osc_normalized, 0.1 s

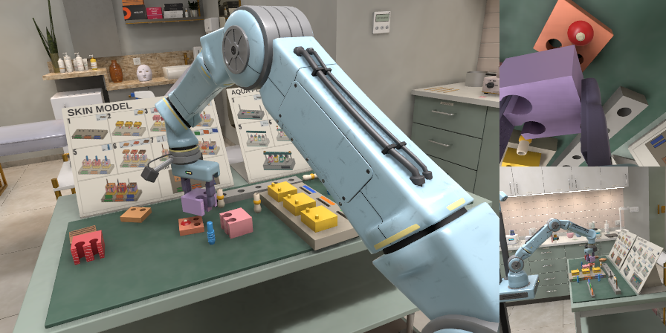R 660 165 80, 0 0 -100, 77 64 1, 53. Camera -77 265 409, 89 -30 -34, -34 -94 -7

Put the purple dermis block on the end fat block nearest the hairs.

[-0.006, -0.147, 0.019, 0.002, -0.001, 0.183, -0.20]
